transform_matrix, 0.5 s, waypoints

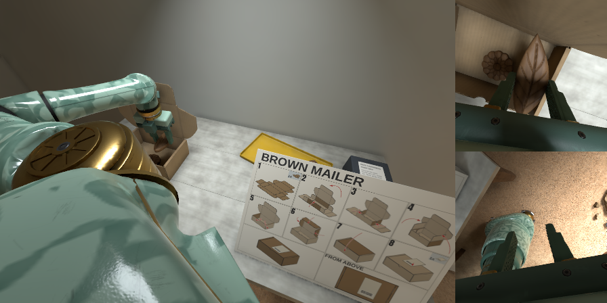R 361 -281 183, 1 0 -100, 0 -100 0, 45. L 199 617 127, 9 10 -99, 72 -69 -1, 46. Base. Head 57 45. Camera 125 69 559, 39 60 -70, 84 -54 0
right matrix: 1.000 -0.001 0.015 0.361 -0.001 -1.000 -0.003 -0.281 0.015 0.003 -1.000 0.183; gripper: 0.045
left matrix: 0.685 0.723 0.086 0.199 0.716 -0.691 0.103 0.617 0.133 -0.009 -0.991 0.127; gripper: 0.046
base: 0.000 0.000 0.000
head: 0.999 0.779

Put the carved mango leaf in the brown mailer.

right matrix: 1.000 -0.001 0.014 0.361 -0.001 -1.000 -0.003 -0.281 0.014 0.003 -1.000 0.182
left matrix: 0.601 0.796 0.071 0.112 0.788 -0.605 0.112 0.723 0.132 -0.012 -0.991 0.114; gripper: 0.032
